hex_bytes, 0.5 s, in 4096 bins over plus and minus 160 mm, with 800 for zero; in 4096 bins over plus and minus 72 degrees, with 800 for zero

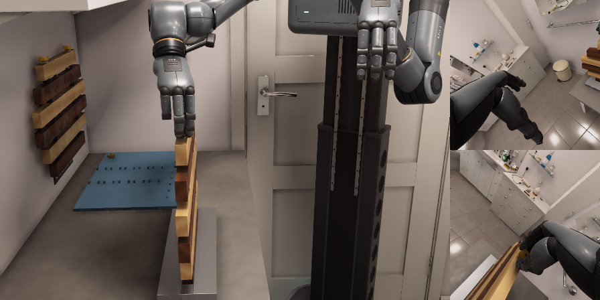R -85 272 916, -1 100 -1, 17 -1 -99, 20, tips 17 28 124, 25 63 125, 6 65 125, -13 40 66. L 263 162 918, 0 100 0, 23 0 97, 96, tips 17 13 122, 29 -106 123, 6 -107 125, -18 -107 121. Camera 627, -1 33 94, 100 2 0

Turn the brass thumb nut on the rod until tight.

80180E7FB80A7FA9A6F8280289A7D28067D77EC8007E77ED8038007DF7FE800800800800801000800800800800800800800800800800800800
